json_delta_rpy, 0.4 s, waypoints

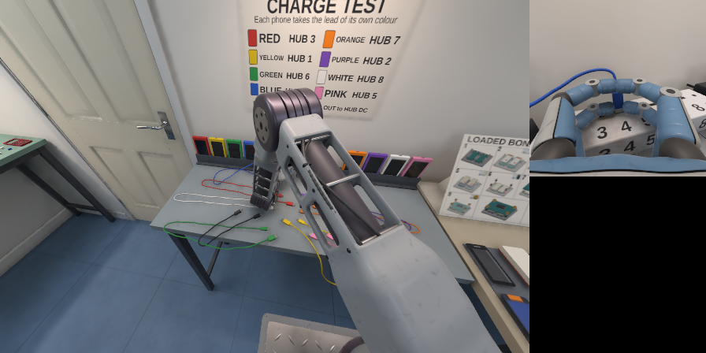R 950 203 921, 96 -29 6, -28 -96 -2, 0, tips 19 -7 128, 18 4 128, -18 14 131, -18 -13 130. Base. Head 9 42. Camera 281 202 1415, 73 11 -67, 15 -99 0

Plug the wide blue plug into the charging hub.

{"arm": {"position": {"x": 0.0, "y": 0.0, "z": -9.0}, "rotation": {"roll": 0.0, "pitch": 0.2, "yaw": 0.0}, "thumb": {"thumb_x": 0.0, "thumb_y": -3.0, "thumb_z": 1.0}, "index": {"index_x": 0.0, "index_y": 2.0, "index_z": 1.0}, "middle": {"middle_x": 0.0, "middle_y": -3.0, "middle_z": -2.0}, "ring": {"ring_x": 0.0, "ring_y": 2.0, "ring_z": -1.1}}, "head": {"pan": -0.1, "tilt": 0.0}}
